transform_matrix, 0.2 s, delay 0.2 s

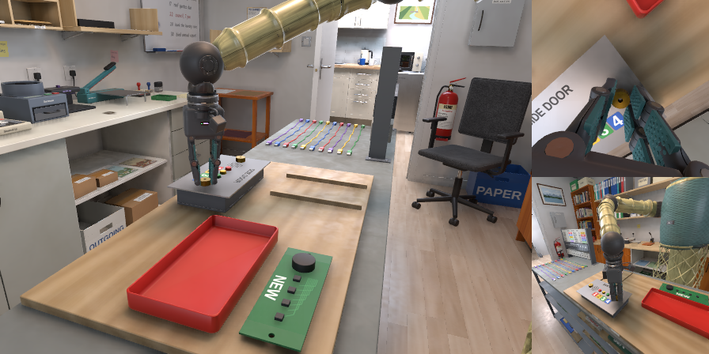R 806 152 94, 0 0 -100, 59 81 0, 22. Camera 235 671 367, 57 -74 -34, -78 -62 3
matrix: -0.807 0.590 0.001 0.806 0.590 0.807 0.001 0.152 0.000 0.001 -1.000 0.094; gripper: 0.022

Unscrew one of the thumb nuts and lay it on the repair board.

matrix: -0.977 -0.213 -0.001 0.805 -0.213 0.977 0.002 0.152 0.001 0.002 -1.000 0.094; gripper: 0.019
